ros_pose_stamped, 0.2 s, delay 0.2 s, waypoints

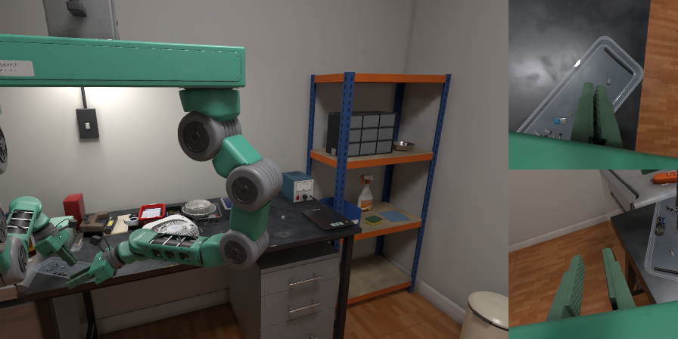R 223 171 50, 9 91 -40, 100 -10 -1, 26. L 366 181 27, -6 -47 -88, -99 14 0, 3. Base. Camera -690 -82 623, 90 -35 -27, -36 -93 0
right_pose: {position: {x: 0.2235, y: 0.1709, z: 0.0496}, orientation: {x: -0.622, y: -0.561, z: -0.403, w: 0.368}}
right_gripper: {position: 0.0258}
left_pose: {position: {x: 0.3656, y: 0.1808, z: 0.0267}, orientation: {x: 0.637, y: -0.731, z: 0.161, w: 0.184}}
left_gripper: {position: 0.0035}
base: {forward: 0.0000, left: 0.0000, turn_left: 0.000}

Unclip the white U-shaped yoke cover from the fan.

right_pose: {position: {x: 0.2235, y: 0.1707, z: 0.0497}, orientation: {x: -0.622, y: -0.561, z: -0.403, w: 0.367}}
left_pose: {position: {x: 0.3692, y: 0.1913, z: 0.0180}, orientation: {x: 0.652, y: -0.747, z: -0.084, w: -0.097}}
left_gripper: {position: 0.0000}
base: {forward: 0.0000, left: -0.0007, turn_left: 0.000}
